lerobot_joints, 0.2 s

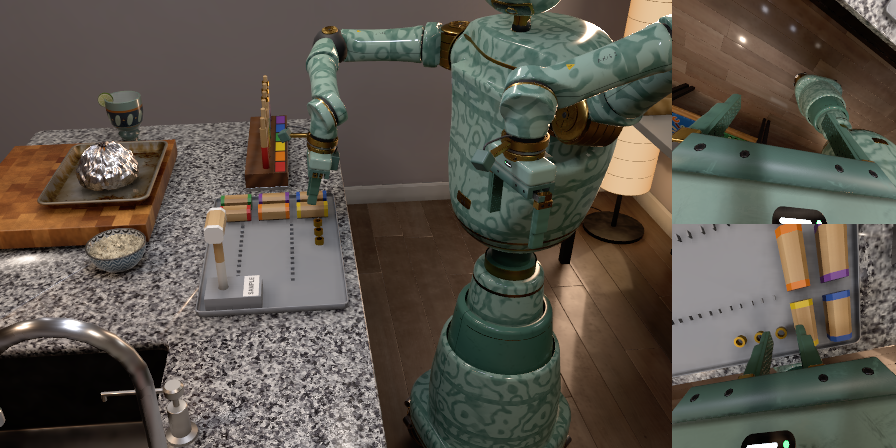R joints 94 34 -102 108 103 -95 121, 467 -143 79, 19 -6 -98, -28 -96 1, 32. L joints 18 135 -13 127 152 -81 42, 297 402 273, 0 0 -100, 0 -100 0, 110. Torso joints 386. Base. Camera 869 1189 837, -28 -81 -52, -94 34 -2
{"right_j1.pos": 94.3, "right_j2.pos": 34.3, "right_j3.pos": -102.0, "right_j4.pos": 108.3, "right_j5.pos": 102.6, "right_j6.pos": -94.9, "right_j7.pos": 121.3, "right_grip.pos": 29, "left_j1.pos": 17.9, "left_j2.pos": 135.1, "left_j3.pos": -13.4, "left_j4.pos": 126.9, "left_j5.pos": 152.4, "left_j6.pos": -81.3, "left_j7.pos": 41.6, "left_grip.pos": 100, "t1.pos": 386.3, "forward.pos": 0.0, "left.pos": 0.0, "turn_left.pos": 0.0}

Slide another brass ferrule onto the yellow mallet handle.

{"right_j1.pos": 92.7, "right_j2.pos": 25.3, "right_j3.pos": -102.2, "right_j4.pos": 102.0, "right_j5.pos": 101.8, "right_j6.pos": -94.2, "right_j7.pos": 124.0, "right_grip.pos": 29, "left_j1.pos": 18.0, "left_j2.pos": 135.1, "left_j3.pos": -13.5, "left_j4.pos": 126.9, "left_j5.pos": 152.5, "left_j6.pos": -81.3, "left_j7.pos": 41.5, "left_grip.pos": 100, "t1.pos": 386.3, "forward.pos": 0.0, "left.pos": 0.0, "turn_left.pos": 0.0}
